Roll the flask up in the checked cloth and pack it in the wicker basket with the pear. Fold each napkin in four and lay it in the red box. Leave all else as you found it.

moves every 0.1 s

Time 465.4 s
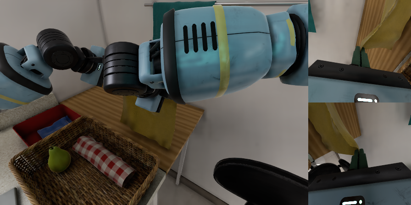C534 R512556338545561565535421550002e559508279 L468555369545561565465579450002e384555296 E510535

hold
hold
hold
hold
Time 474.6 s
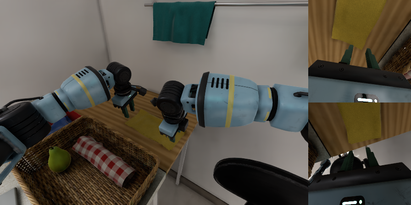C534 R521601339517595526554469578036e576537287 L472605374506599513456514412037e417561310 E510535

R520473498510500493500e513474492 L514494497498488501500
R521476499510500493500 L515495497499488500503
R522479499511499492500 L515497496499488500500
R523479499512499492500 L515497496498487500500
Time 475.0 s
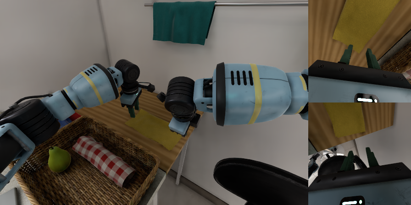C534 R530591338527587541549451572036e582528283 L478603373503599511473512404040e423559311 E510535

R523480499513499492500 L516498495498486500500e514495503
R524481500513498491503 L516499494499486501500
R524482500514498491500 L516499494499486501500
R523482501514498491500 L516498495499486500504
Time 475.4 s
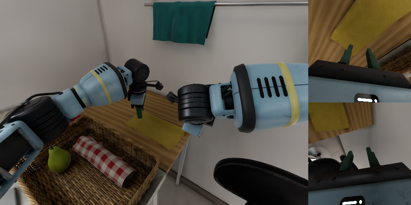C534 R541582338537572559539431561039e588521279 L485602370500600510495510401040e429558312 E510535

R522483502514498491500 L517499494499486499500
R521483503514498491500e507487491 L517499494499486500505
R519483504514498491500 L516500494498486500500
R517482505514498491500 L516499494499486500500
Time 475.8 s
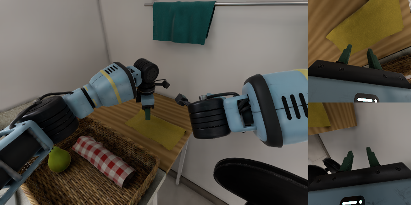C534 R550575340543552574527415545039e592516275 L492602368499600507516508402045e436558312 E510535

R515482506514498492500 L516501493499487500500
R514481507514498492500 L516501493499487500500
R513482508514498492500 L516501493499486499500
R512482509514499492500 L516502494500486499500
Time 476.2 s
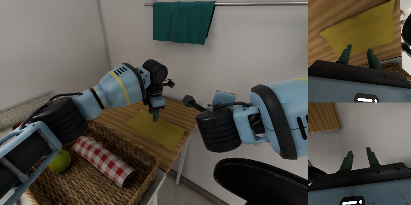C534 R555567342546533583516405529039e594514273 L499602365498600506534506406045e442558312 E510535

R511482509514499493500e499495498 L517503494500487500500
R511482509514498493500e499496498 L516504493499487500500
R511482509514498492500e500496498 L516505492499487499500
R512483509513499493497 L516506493499487499500
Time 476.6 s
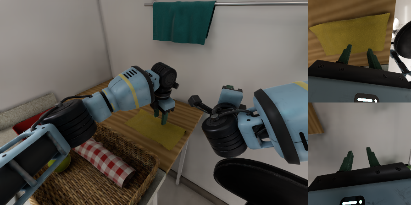C534 R560559346546509588504400508039e594512272 L506604361497600505553505415045e448559311 E510535

R511482510514499493500 L517506493500486500500
R510482510515498493500e505506501 L517506492500486500500
R510484510514498493500e509512502 L516508492499487499500
R510484511514498493500e510514502 L516508493499487499500
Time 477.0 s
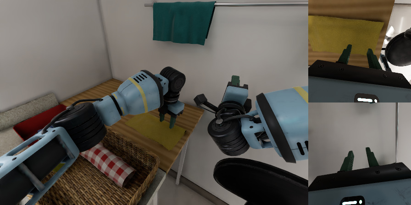C534 R566551352543482588492402484036e596515273 L514608358497600503571504430045e454561310 E510535

R509485511514498494500e510515502 L517509493500487500500
R508487510513498494500e510516503 L515509493500488500500
R506488507510499496500e509513500 L511505494500491499500
R503492504506500497500e505510501 L507503496500494499500
